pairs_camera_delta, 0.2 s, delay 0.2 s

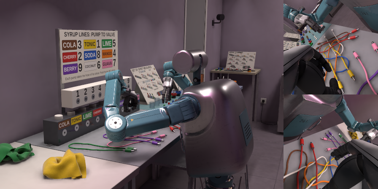R 152 33 1940, -6 99 10, -27 8 -96, 96, tips 15 -12 123, 21 106 124, 4 106 125. L -56 88 1672, 1 96 26, -57 22 -79, 9, tips 17 -30 107, 18 -64 108, 6 -44 74. Base. Camera 520, 0 -98 -18

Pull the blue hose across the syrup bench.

R: position x=-13 y=+52 z=-44 rotation rx=+2.1 ry=-17.1 rz=-1.8 thumb thumb_x=+0 thumb_y=+0 thumb_z=+0 index index_x=+0 index_y=+0 index_z=+0 | L: position x=+30 y=+35 z=+77 rotation rx=-0.4 ry=+16.5 rz=+5.9 grip=-1 thumb thumb_x=+0 thumb_y=+0 thumb_z=+0 index index_x=+0 index_y=+2 index_z=+0 middle middle_x=+0 middle_y=+0 middle_z=+1 | base forward=+0 left=+0 turn_left=+0.0
